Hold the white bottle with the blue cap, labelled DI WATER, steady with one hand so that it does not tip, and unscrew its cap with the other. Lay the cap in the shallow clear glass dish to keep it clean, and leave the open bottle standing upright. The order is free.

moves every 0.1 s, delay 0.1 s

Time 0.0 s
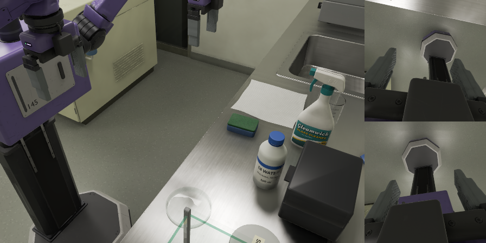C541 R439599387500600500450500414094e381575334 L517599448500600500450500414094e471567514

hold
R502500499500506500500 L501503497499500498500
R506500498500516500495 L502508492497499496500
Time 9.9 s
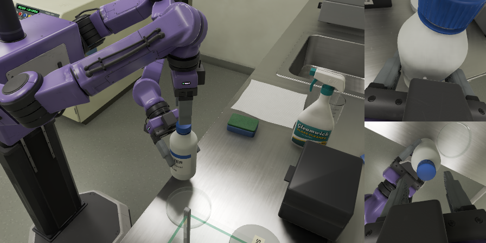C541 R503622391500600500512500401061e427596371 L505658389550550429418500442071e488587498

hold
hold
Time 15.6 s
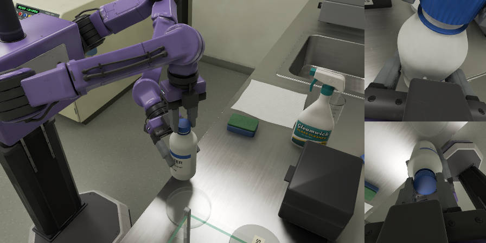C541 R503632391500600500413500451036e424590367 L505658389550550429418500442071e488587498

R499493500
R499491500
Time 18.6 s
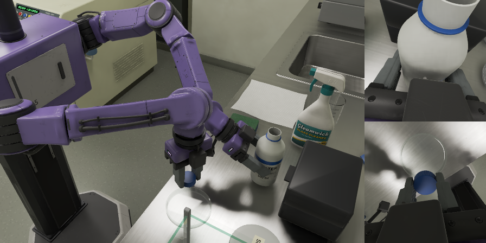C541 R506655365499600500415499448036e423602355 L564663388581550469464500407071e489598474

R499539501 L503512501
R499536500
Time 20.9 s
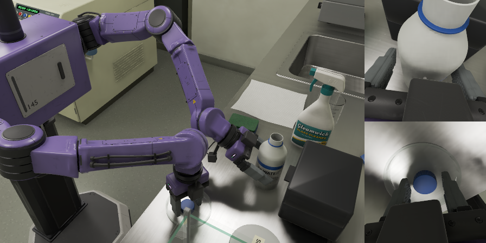C541 R506680365500600500414500449054e423615354 L565667388581550470465500406094e489600472

hold
R500491500 L493499502
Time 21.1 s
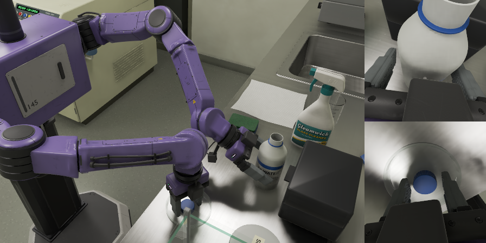C541 R506680365500600500414500449054e423615354 L565667388581550470465500406094e489600472

R499481500 L486498505
R497465501 L475494509
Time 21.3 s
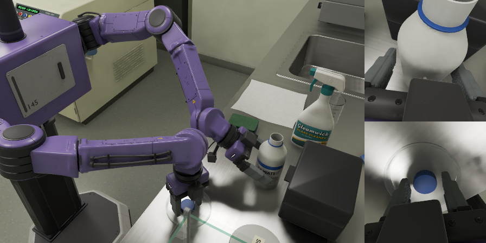C541 R506679365500600500414500449054e423615354 L564667388581550470465500406094e489600472

R493453502 L467490513
R488442502 L460483516
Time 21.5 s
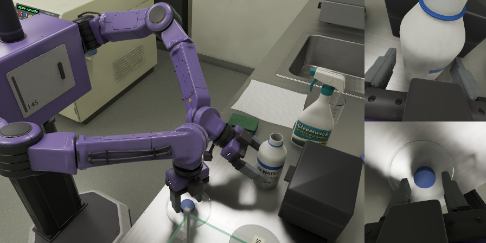C541 R506674365500600500414500449054e423613353 L560666389581550470465500406094e489598474

R483437503 L457477517
R480438503 L456471517
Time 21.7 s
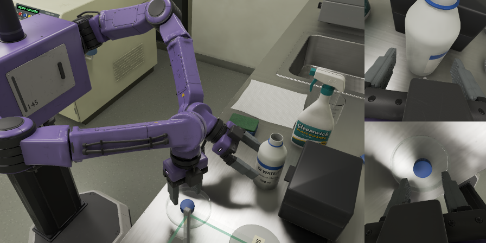C541 R504665366500600500414500449054e422609352 L554663392581550470465500406094e488595477

R479445504 L458466515e493471526
R481456503 L463465514e492473524
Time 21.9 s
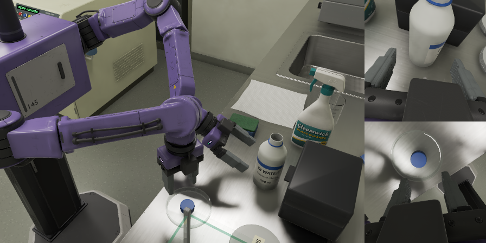C541 R500653366500600500414500449054e418601349 L546658395581550469465500406094e487588482

R484467503 L470467512
R490479502 L477472509
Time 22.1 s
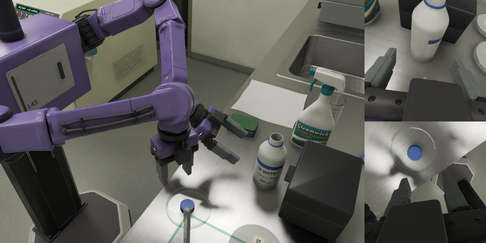C541 R497647367500600500414500449054e416597347 L541652397581550469465500406094e486584486

L484478506
L490486503
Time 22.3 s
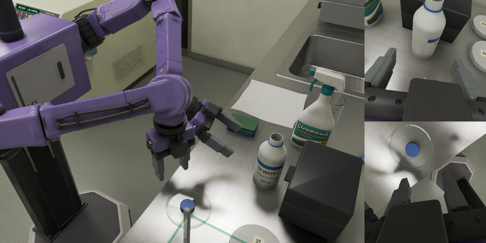C541 R496645367500600500414500449054e415596347 L538649398581550470465500406094e485582487

hold
L498497501
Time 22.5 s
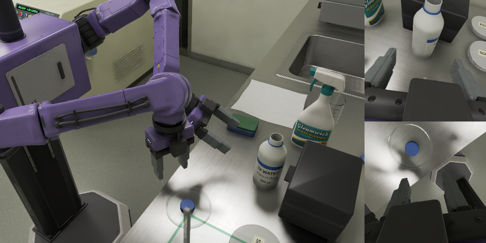C541 R496645367500600500414500449054e415595347 L537647398581550470465500406094e484580488

hold
hold
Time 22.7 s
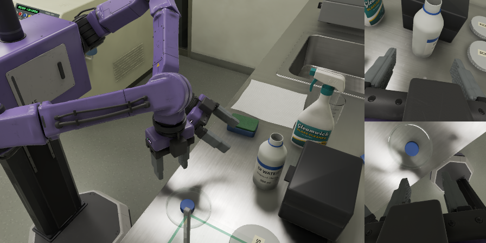C541 R496645367500600500414500449054e415595347 L536647398581550470465500406094e484580489

hold
hold
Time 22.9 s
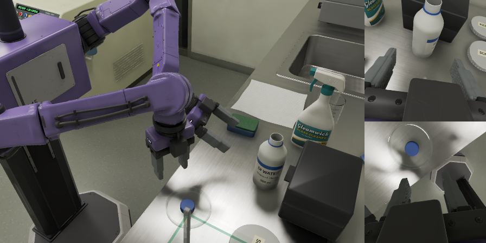C541 R496645367500600500414500449054e415595347 L536647398581550470465500406094e484580489

hold
hold
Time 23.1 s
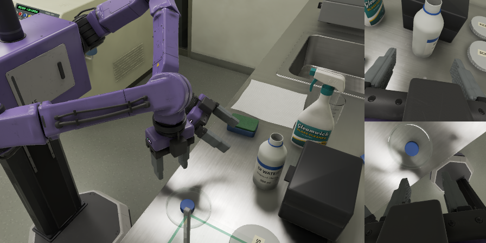C541 R496645367500600500414500449054e415595347 L536647398581550470465500406094e484580489

hold
hold
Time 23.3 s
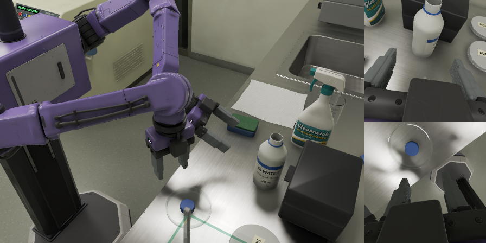C541 R496645367500600500414500449054e415595347 L536647398581550470465500406094e484580489

done
